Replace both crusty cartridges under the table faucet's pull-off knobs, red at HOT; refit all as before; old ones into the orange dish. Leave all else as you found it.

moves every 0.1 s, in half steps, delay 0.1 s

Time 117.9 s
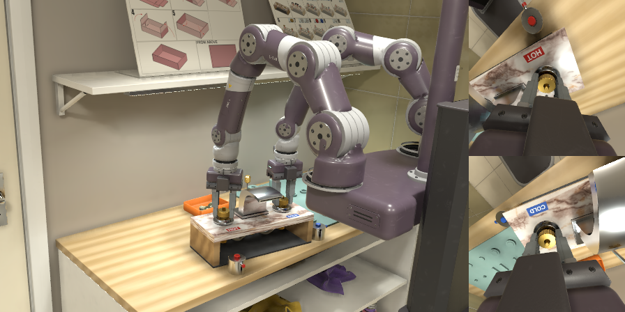C517 R543641605500600500404500472035e572521594 L498640579500600500402500521035e518521555

R503498500500606500500 L504498498501606498500
R503498500500606500500 L504498498501606498500
R503498500500606500500 L504498498500606500500
R504498498500606500500 L504498498498606499500
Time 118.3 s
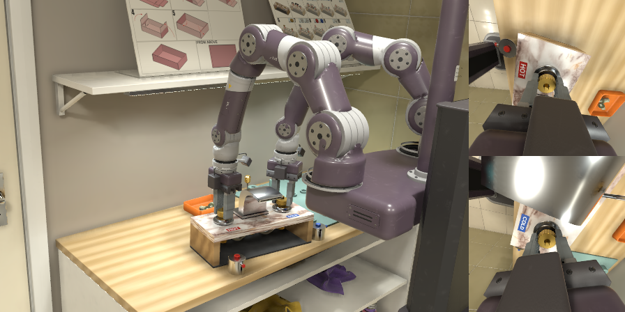C517 R543641605500600500414500551035e572521594 L498640579500600500448500585035e518521555

R504498498500608500500 L504498498500608497500
R504498498500608500500 L505498497501608498500
R504498498500606500500 L505498497500606500500
R504498498500606500500 L505498497500606500500
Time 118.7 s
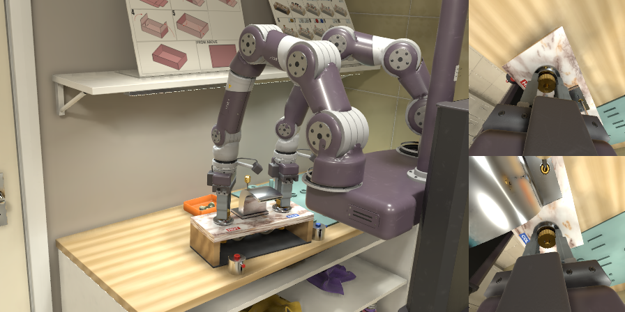C517 R543641605500600500478500598035e572521594 L498641579500600500527500596035e518521555

R504498498500606500500 L505498497500606497500
R504498498500606500500 L505498497500606497500
R504498498500608500500 L504498495501608498500
R504498498500608500500 L504498495501608498500
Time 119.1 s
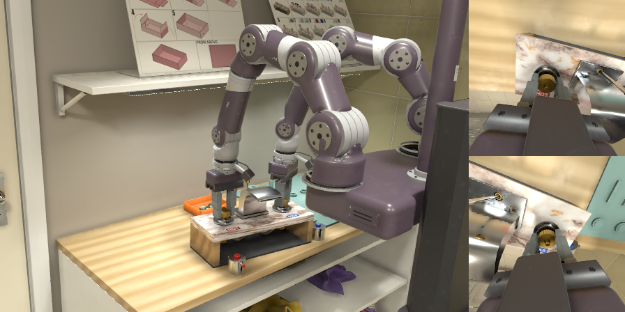C517 R543641605500600500556500583035e572521594 L498641579500600500588500547035e519521556

R504498498500606500500 L504498495501606498500
R504498498500606500500 L504498495500606497500
R504498498500606500500 L504498495498606499500
R504498498500606500500 L504498495498606499500
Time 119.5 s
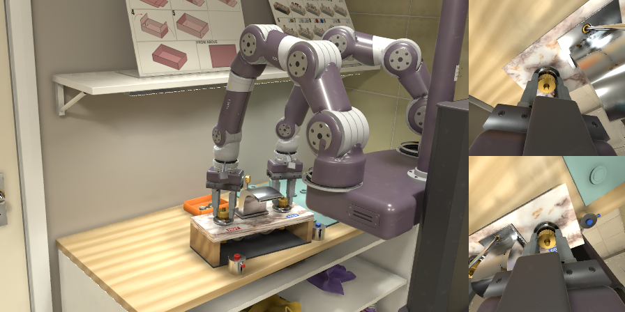C517 R543641606500600500599500517035e572521594 L498641579499600500595501468035e519521555

R503498497500608500500 L504498495500606497500
R503498497500608500500 L501498496500608497500
R503498497500606500500 L501498496498608499500
R503498497500606500500 L501498496498606499500
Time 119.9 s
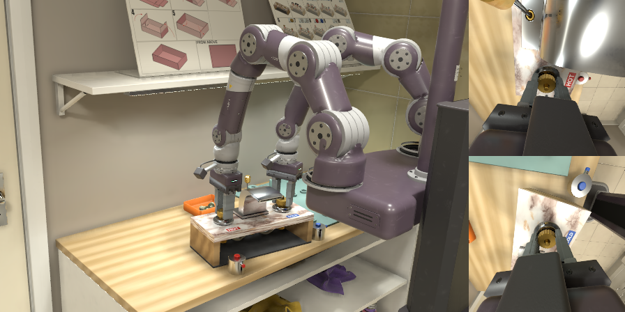C517 R543641606500600500580500440035e572522594 L498641579500600501542501409035e519521555

R503498497500606500500 L501498496500606500500
R503498497500606500500 L503498497500606500500
R503498497500592500510 L503498497500592500510
R501498498500516500500 L501498498500516500500
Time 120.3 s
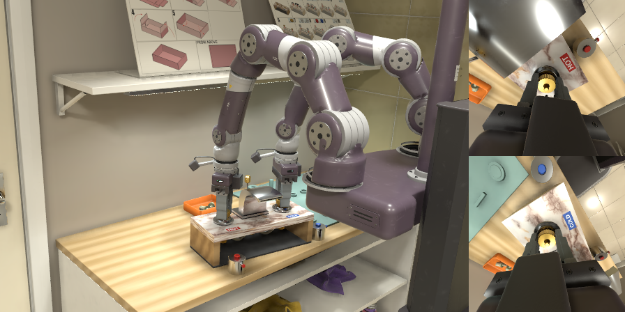C517 R543641605500600500513500401035e571522594 L498641579500600500465500406035e519521555

R501498498500436500500 L501498498500436500500
R501498498500400500500 L501498498500400500500
R503500500500394500500 L500498500500394500500
R503500500500394500500 L502498501499394502500
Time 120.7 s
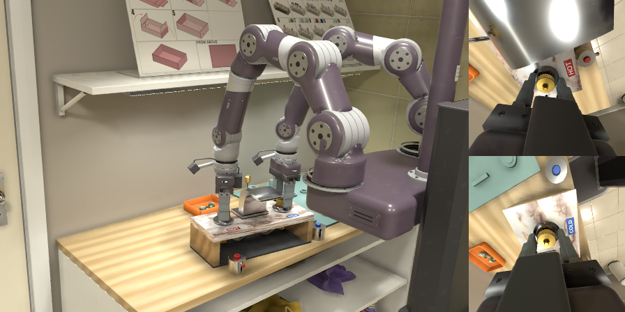C517 R543641605500600500555500416045e571522594 L498641579500600501509501400045e518521555

R503498500499394502500 L503498500497392500500
R503498500499392502500 L503498500500392500500
R503498500500392500500 L501498498500394500500
R501498498500394500500 L501498498499394502500
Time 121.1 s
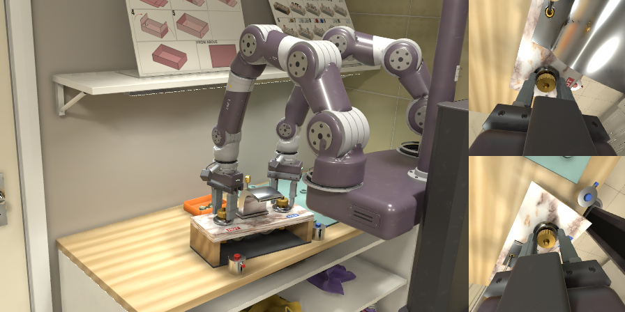C517 R543641605500600500598500482045e572522594 L498641579500600500578500438045e518521555

R501498498500394500500 L503498500499394502500
R503498500500394500500 L503498500500394500500
R503498500500394500500 L503498500500394500500
R501498498500394500500 L501498498499394502500
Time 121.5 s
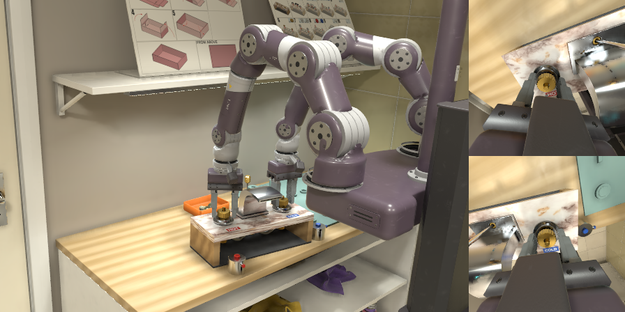C517 R543641605500600499581500559045e572522594 L498641579500600500599500514045e518521556

R501498498500392500500 L501498498499394502500
R503500500500392500500 L503498500500394500500
R503500500500394500500 L503500500500392500500
R503498500500394500500 L501500498500392500500
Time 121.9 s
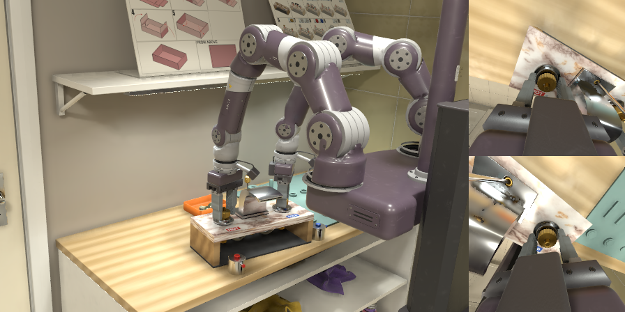C517 R543641605501600499512500599045e572522594 L498641579500600500558500582045e518521556

R501498498502394501500 L501498498499394502500
R501498498502394501500 L503498500499394502500
R503498500500394500500 L503498500500394500500
R503498500500394500500 L503498500500394500500
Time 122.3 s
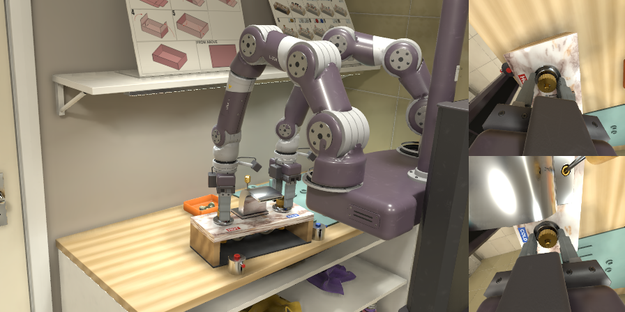C517 R543641605500600500436500577045e572522594 L498641579500600500480500598045e518521556

R501498498500394500500 L503498500499394502500
R501498498500394500500 L501498498499394502500
R503498500500394500500 L501498498499394502500
R503500500500394500500 L503498500499394502500
